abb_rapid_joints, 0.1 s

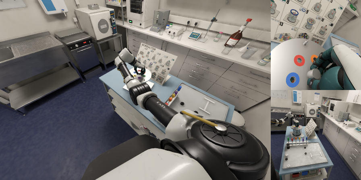R joints 57 -1 42 -39 -100 89, 610 -328 181, -1 -2 -100, -7 -100 2, 16, tips 16 32 124, 22 64 126, 4 62 125, -12 57 122, -27 58 109. Torso joints 449. Base. Head -25 50. Camera 64 -36 688, 58 -27 -77, -42 -91 0
MoveAbsJ [56.6,-1.3,41.6,-39.3,-100.0,88.5], vmax, fine, tool0;
g_MoveTo 16.0;
Set_thumb [15.8,31.8,124.5];
Set_index [22.0,63.6,125.8];
Set_middle [4.1,61.9,125.3];
Set_ring [-12.1,56.8,121.8];
Set_little [-27.2,58.3,108.7];
Set_torso [449.4];
Set_base [0.0,0.0,0.0];
Set_head [-25.0,49.9];

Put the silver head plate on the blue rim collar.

MoveAbsJ [56.7,-1.3,41.5,-39.3,-100.0,88.5], vmax, fine, tool0;
g_MoveTo 17.6;
Set_thumb [15.8,29.7,124.5];
Set_index [21.9,65.8,125.8];
Set_middle [4.2,64.0,125.4];
Set_ring [-12.1,58.8,121.8];
Set_little [-27.2,60.3,108.7];
Set_head [-24.9,49.9];
